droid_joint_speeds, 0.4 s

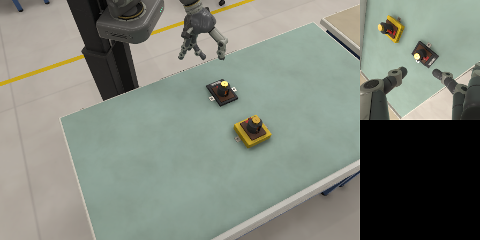R joints 20 -6 2 147 -2 16 172, 439 -122 186, 42 -13 -90, -87 24 -44, 59, tips 0 -42 175, 30 122 159, 0 40 178, -30 123 158. Torso joints 817. Base. Camera 573 -876 912, -18 51 -84, 95 30 -3

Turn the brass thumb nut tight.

done
